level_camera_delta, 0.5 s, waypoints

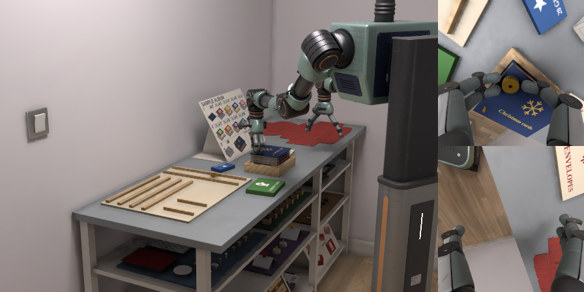R 476 622 2507, 3 100 2, -74 1 67, 126, tips 0 -86 139, 12 85 140, -12 85 140. L 154 655 2297, 0 100 0, -16 0 99, 31, tips 0 25 130, 12 -23 131, -12 -23 131. Base. Camera 741, 0 26 96, 100 0 0

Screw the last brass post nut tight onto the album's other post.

R500500500500500500500t500500500i500500500m500500500 L500500500500537500487t500498500i500511500m500511500 B500500500
